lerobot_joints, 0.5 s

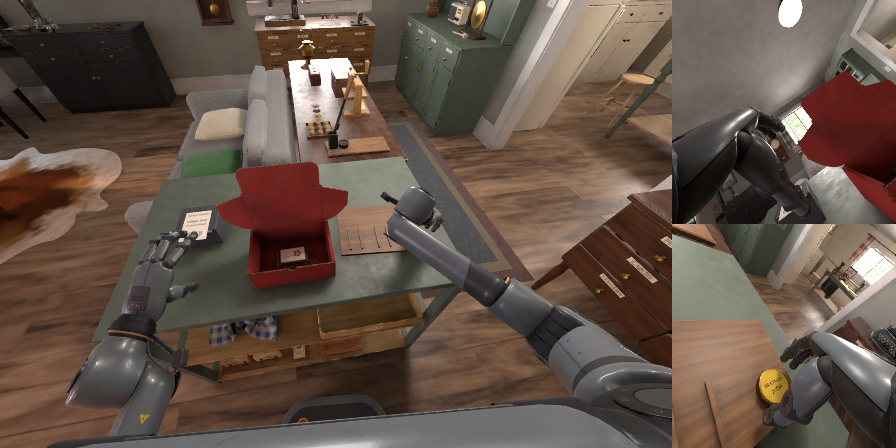R joints 22 39 -39 96 7 -91 94, 588 -290 48, 1 1 -100, 58 -81 -1, 72, tips 17 2 124, 28 91 125, 6 91 124, -17 92 121. L joints -46 17 -2 130 -29 11 45, 424 289 192, 82 -12 -57, -56 8 -82, 96, tips 17 13 122, 29 -106 123, 6 -107 125, -18 -107 121. Torso joints 699. Base. Head -4 50. Camera 127 -5 649, 64 -4 -77, -7 -100 0
{"right_j1.pos": 22.4, "right_j2.pos": 38.7, "right_j3.pos": -38.6, "right_j4.pos": 95.5, "right_j5.pos": 7.4, "right_j6.pos": -90.7, "right_j7.pos": 94.1, "right_grip.pos": 75, "right_thumb_x.pos": 16.6, "right_thumb_y.pos": 2.5, "right_thumb_z.pos": 123.8, "right_index_x.pos": 27.6, "right_index_y.pos": 91.0, "right_index_z.pos": 124.5, "right_middle_x.pos": 5.6, "right_middle_y.pos": 91.0, "right_middle_z.pos": 124.4, "right_ring_x.pos": -16.6, "right_ring_y.pos": 91.6, "right_ring_z.pos": 120.6, "left_j1.pos": -45.6, "left_j2.pos": 17.1, "left_j3.pos": -2.2, "left_j4.pos": 130.3, "left_j5.pos": -29.5, "left_j6.pos": 11.5, "left_j7.pos": 45.2, "left_grip.pos": 100, "left_thumb_x.pos": 16.9, "left_thumb_y.pos": 12.6, "left_thumb_z.pos": 122.0, "left_index_x.pos": 29.1, "left_index_y.pos": -106.0, "left_index_z.pos": 123.5, "left_middle_x.pos": 5.6, "left_middle_y.pos": -106.9, "left_middle_z.pos": 124.6, "left_ring_x.pos": -18.0, "left_ring_y.pos": -107.0, "left_ring_z.pos": 121.0, "t1.pos": 698.8, "forward.pos": 0.0, "left.pos": 0.0, "turn_left.pos": 0.0, "pan.pos": -4.0, "tilt.pos": 50.0}

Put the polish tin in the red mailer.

{"right_j1.pos": 22.7, "right_j2.pos": 38.0, "right_j3.pos": -39.0, "right_j4.pos": 94.2, "right_j5.pos": 7.0, "right_j6.pos": -90.4, "right_j7.pos": 94.7, "right_grip.pos": 75, "right_thumb_x.pos": 16.5, "right_thumb_y.pos": 3.1, "right_thumb_z.pos": 123.5, "right_index_x.pos": 27.3, "right_index_y.pos": 90.3, "right_index_z.pos": 124.4, "right_middle_x.pos": 5.6, "right_middle_y.pos": 91.5, "right_middle_z.pos": 124.1, "right_ring_x.pos": -16.4, "right_ring_y.pos": 91.0, "right_ring_z.pos": 121.0, "left_j1.pos": -45.6, "left_j2.pos": 17.1, "left_j3.pos": -2.3, "left_j4.pos": 130.3, "left_j5.pos": -29.5, "left_j6.pos": 11.5, "left_j7.pos": 45.2, "left_grip.pos": 100, "left_thumb_x.pos": 16.8, "left_thumb_y.pos": 12.6, "left_thumb_z.pos": 122.0, "left_index_x.pos": 29.1, "left_index_y.pos": -105.9, "left_index_z.pos": 123.5, "left_middle_x.pos": 5.6, "left_middle_y.pos": -106.9, "left_middle_z.pos": 124.6, "left_ring_x.pos": -18.0, "left_ring_y.pos": -107.0, "left_ring_z.pos": 121.0, "t1.pos": 698.8, "forward.pos": -0.1, "left.pos": 0.0, "turn_left.pos": 0.0, "pan.pos": -4.0, "tilt.pos": 50.0}
